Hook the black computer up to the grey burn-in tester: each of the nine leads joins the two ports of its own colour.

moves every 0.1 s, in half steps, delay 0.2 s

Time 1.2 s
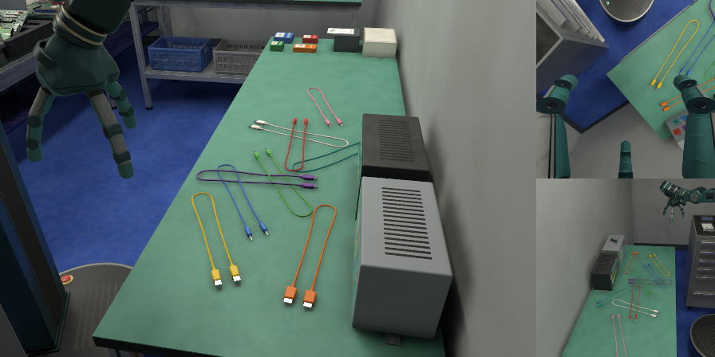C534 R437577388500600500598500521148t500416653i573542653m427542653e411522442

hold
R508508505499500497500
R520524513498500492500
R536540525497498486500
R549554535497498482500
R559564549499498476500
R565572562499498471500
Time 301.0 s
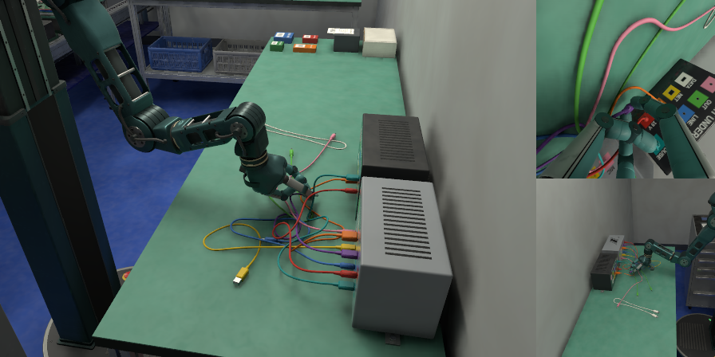C534 R518649458574565519562424517024t500529607i515509655m488507653e429617477

R547430527499544483500
R562464525500544486500
R567494518499534490500
R558510506500518496500
R543510496501506498500
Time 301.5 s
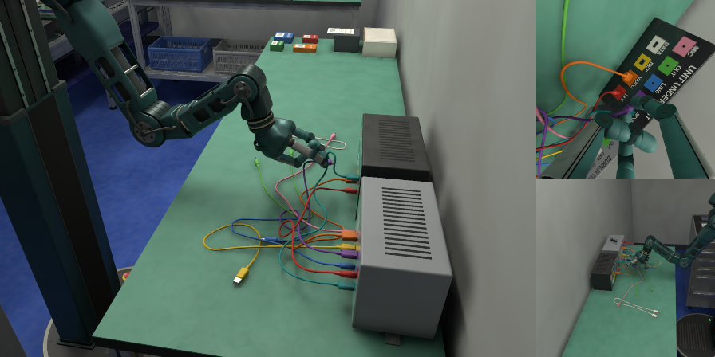C534 R531632463585553491553415500024t500529607i515509655m488507653e434616483

R520506494
R504502498
hold
hold
hold
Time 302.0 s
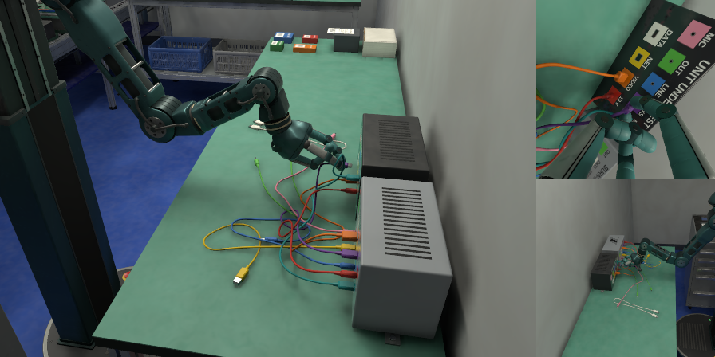C534 R536633463585552489552415498024t500529607i515509655m488507653e438614483

R503500499500502500500
R510498499503508507500
R517498499508514514500
R517500499
R513500499
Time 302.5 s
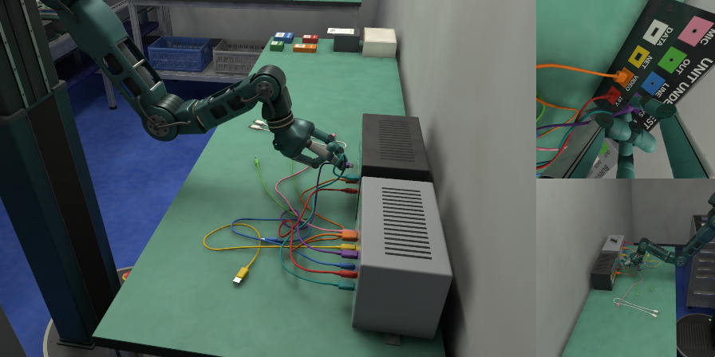C534 R538633462581556486556418493024t500529607i515509655m488507653e442611483

R507500497
R505500496
R504500500
R505500503
R506500502
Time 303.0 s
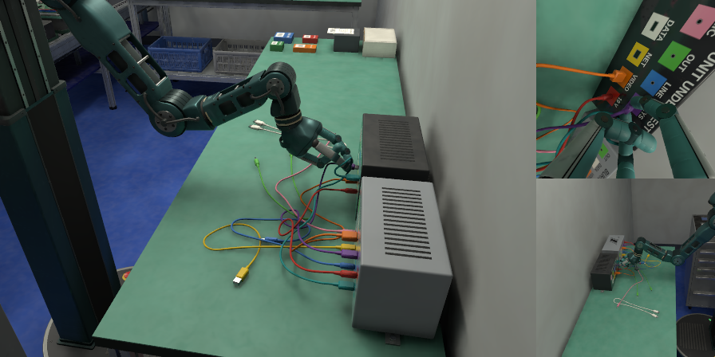C534 R540633462580558485557418492024t500529607i515509655m488507653e444610482

R504500498
R504498498
R506500499
R506500499
hold
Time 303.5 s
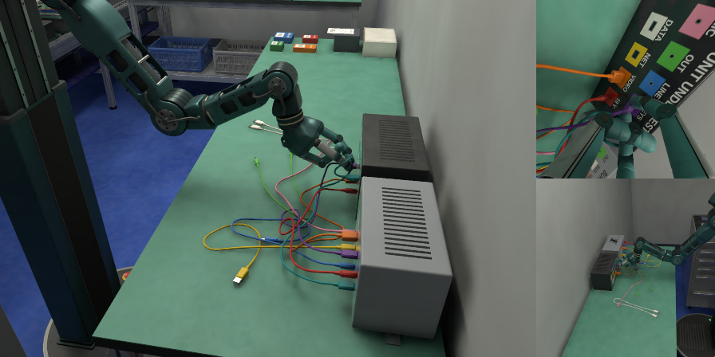C534 R541633462580558486557418492024t500530607i515509655m488507653e445609482

hold
hold
R511500497
R518500495
R520500494
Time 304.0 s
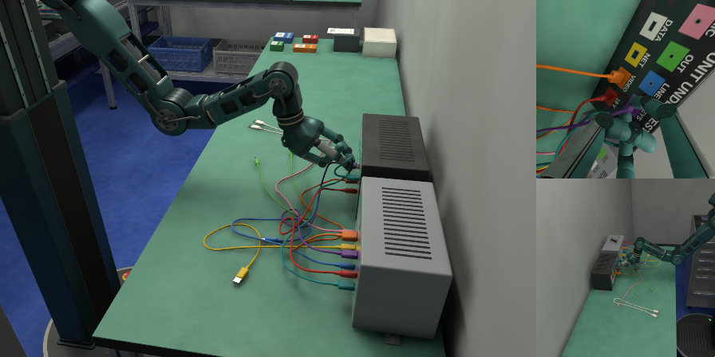C534 R542633462580558486557418492023t500529607i515509655m489506652e445609482

R522502495500502500500
R522502495
R515500495
R509500496
R504502498
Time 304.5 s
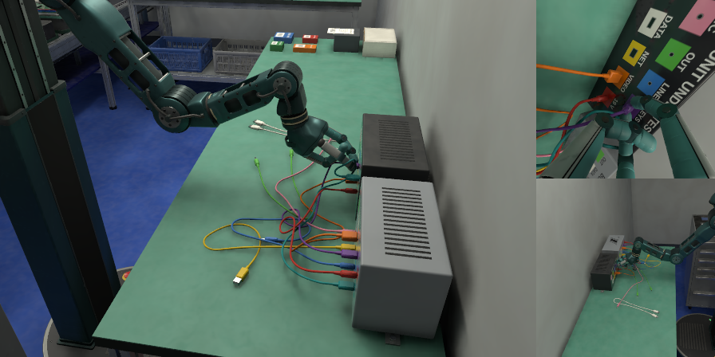C534 R543633462580558485558419491023t500529607i515509654m489506652e447607482

hold
hold
hold
Ri503502500m489506500
Ri504502500m490506499
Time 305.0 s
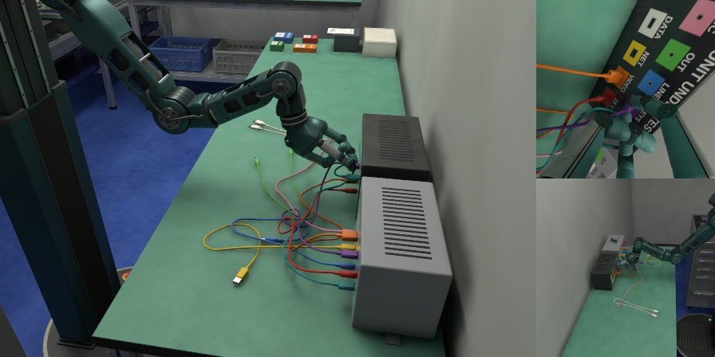C534 R543633462580558485557418492023t500530607i515509654m489506652e446608482

Ri505503500m490506498
Rm493504500
Ri501500499m499501501
Ri499499499m502499502
hold
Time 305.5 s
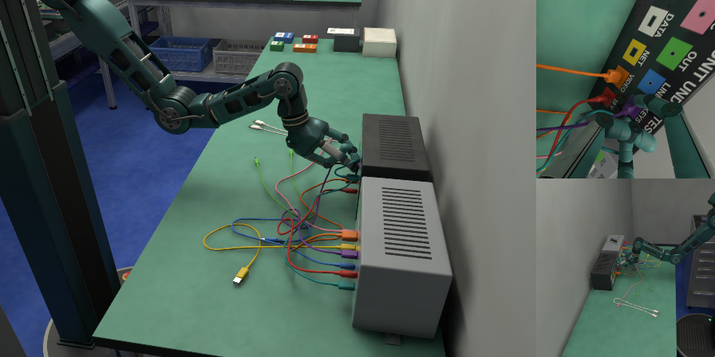C534 R544633461580558485557418491035t500529607i520512654m478512651e447608482

Ri499500499
hold
hold
R480492502
R460482501501500498500
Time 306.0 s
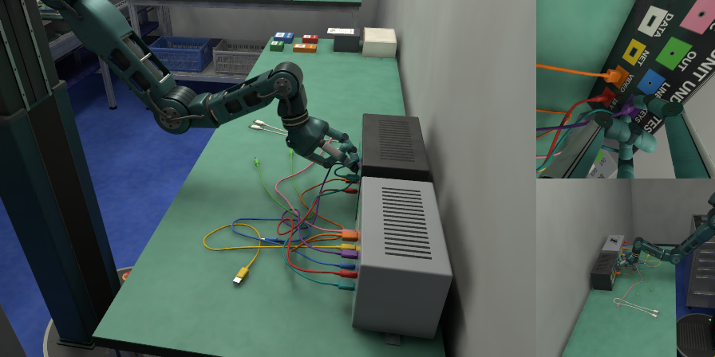C534 R544633461580558485557418491031t500529607i518511653m481511652e447608482

R440480486499506494500
R428482469498518492500
R424488452500542488500
R430494439500562488500
R439500436504572490500
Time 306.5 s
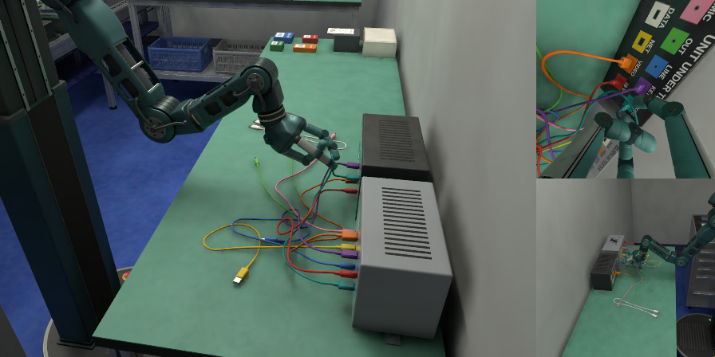C534 R527629455580553472550415483032t500530607i519511653m482511652e434615483

R446502435507576493500
R449502435509576494500
R449504435510574495500
R450506433512574496500
R449506430514576497500
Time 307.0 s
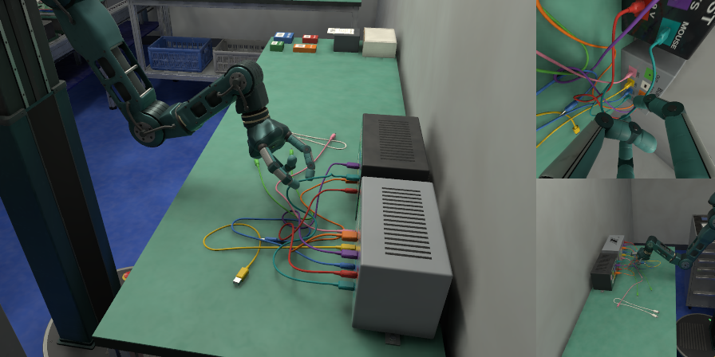C534 R512629438552551432524414454032t500529607i519511653m481511652e431617484

R450512429515574495500
R450520426514574497500
R449532423516572501500
R448542425518566505500
R455550436520546510500
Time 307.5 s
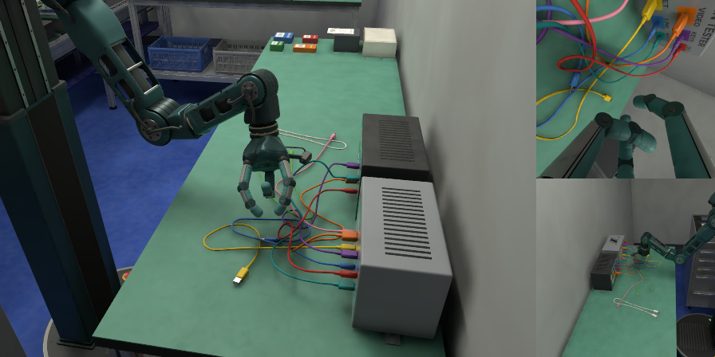C534 R495634416493562422479422441032t500529607i519511653m481511653e440611474

R466552453519526514500
R479546473511510512500
R490536489504502505500
R498520499
hold
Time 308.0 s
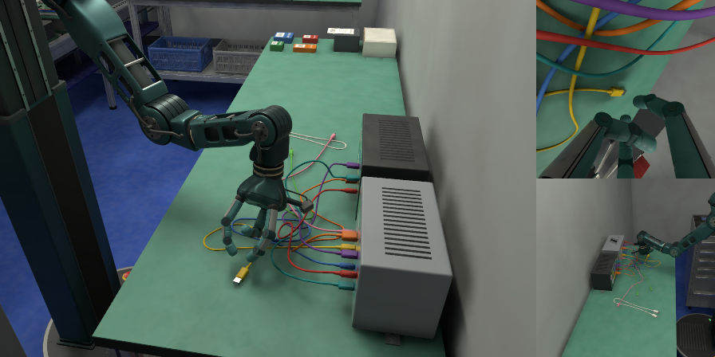C534 R486647405469569434471428438032t500529607i519511653m481511653e443605465

hold
R500500500
R500504500
R501514498503502499500
R502526497503504499500
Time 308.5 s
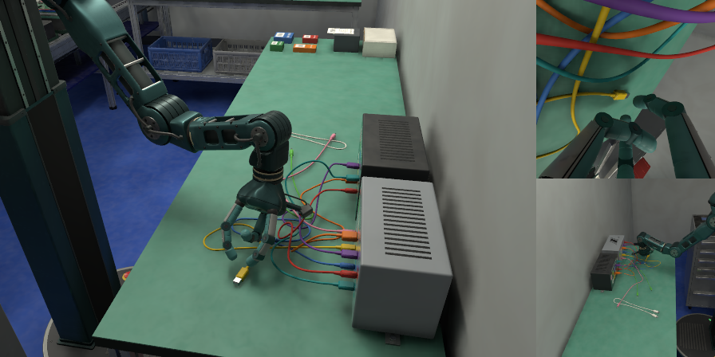C534 R487648405470569434471428437032t500530607i519511653m481511653e443605465

R503532495
R501530498
R500520500
R499512502
R502506501
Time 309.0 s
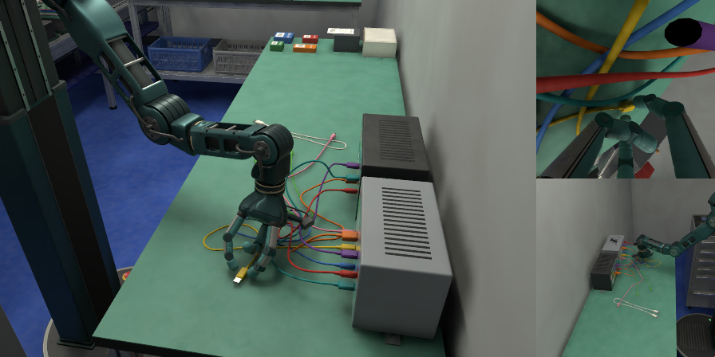C534 R487655404468570436470428437032t500529607i519511653m481511653e443605464

hold
R500500500
hold
Ri492495500m509495500
Ri488493499m512493499
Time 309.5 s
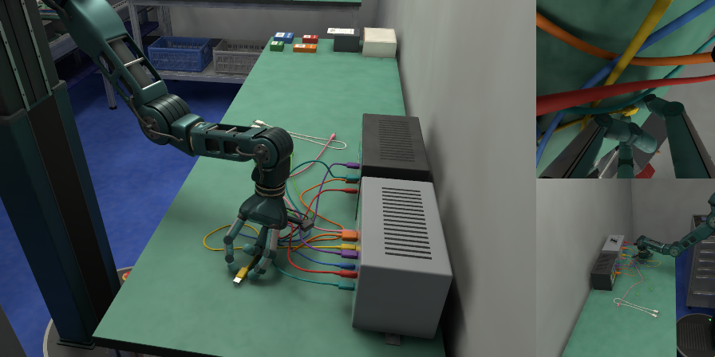C534 R487656404469570436470428437032t500529607i519511653m481511653e443605464

Ri488493499m512493499
Ri487492497m513492497
Ri485491495m515491495
Ri484491493m516491493
hold
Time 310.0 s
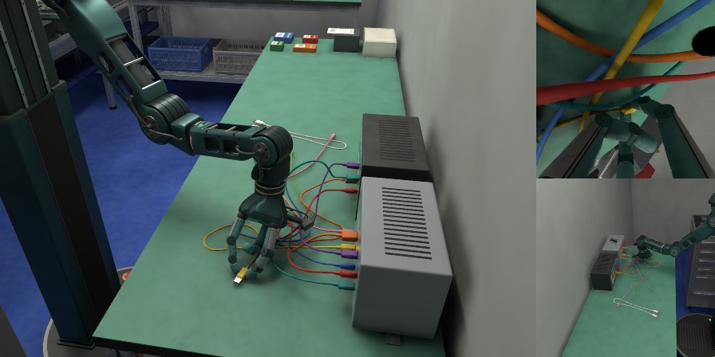C534 R487655404469570435469428437024t500530607i513508656m487508655e443605464

hold
hold
hold
R501484503
R503460507498500499500
R512434519490496489500
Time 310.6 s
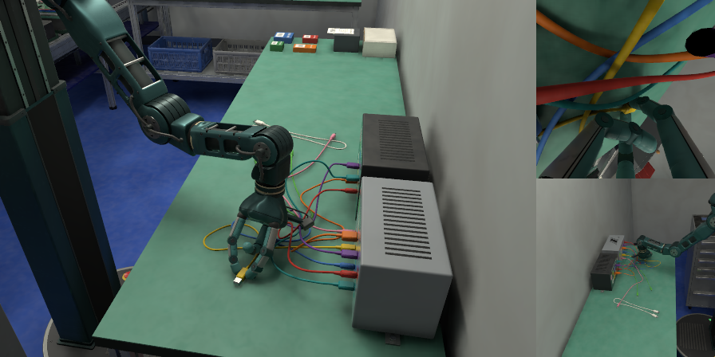C534 R487654405469570436470428437023t500529607i513508656m487507656e443605465

R519420538483492482500
R527414562476476478500
R534418581473458479500
R539432593476442485500
R542448595482434495500
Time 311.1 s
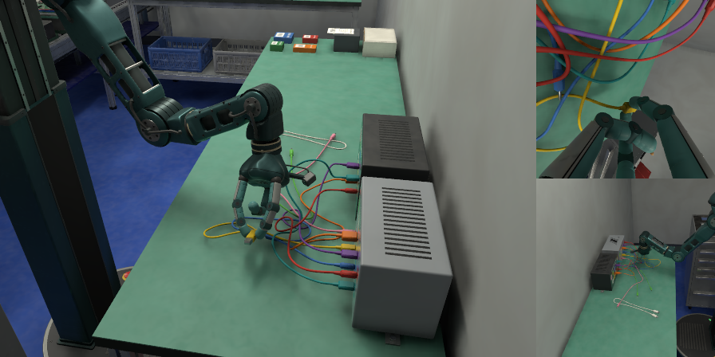C534 R493635415488563423467425443023t500529607i513508656m487507656e440610472

R543464593485432502500
R545478590487430506500
R544490587487430506500
R546498585487430506500
R545508583489430507500
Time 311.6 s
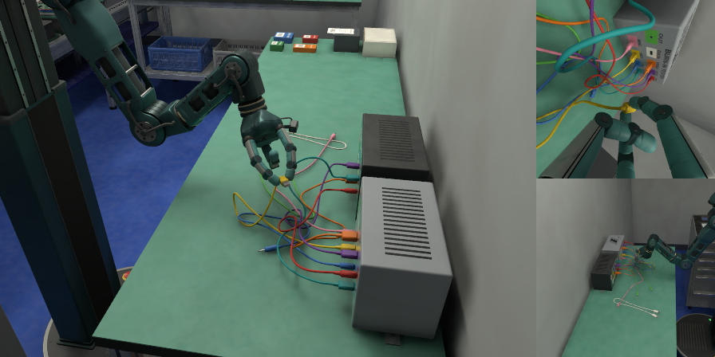C534 R507624442545550426506416446023t500529607i513508656m487508656e429618486

R548516582489432507500
R549530580489432510500
R551540580491432514500
R557552578494436520500
R560560573497444527500
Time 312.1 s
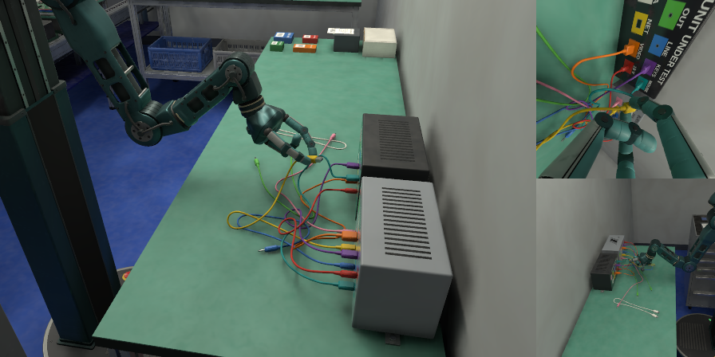C534 R521630466578550463542414472023t500530607i513508656m487508656e427619489

R560560559501462529500
R557550541502482530500
R546532522503494521500
R533518507503498511500
R518510502
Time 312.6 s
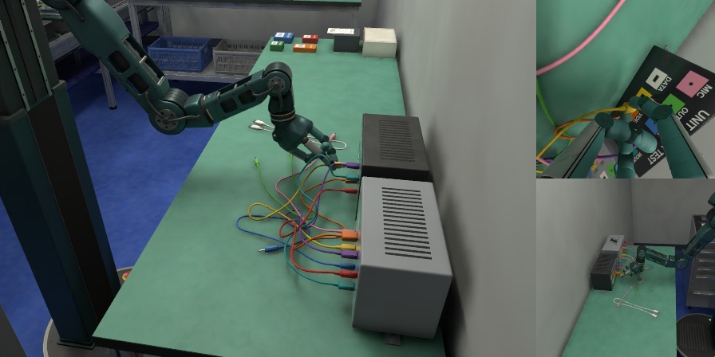C534 R537644481572568486567427488023t500529607i513508656m487508656e444610490

R506502499
hold
hold
R506498499501502506500
R514494497503504511500
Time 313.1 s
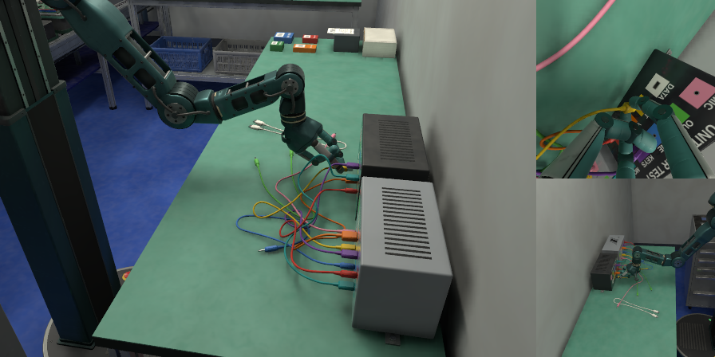C534 R539646481571570487568428487023t500529607i513508656m487508656e447608490

R514494497
R511498497
R508500498
R508500498
R508500498
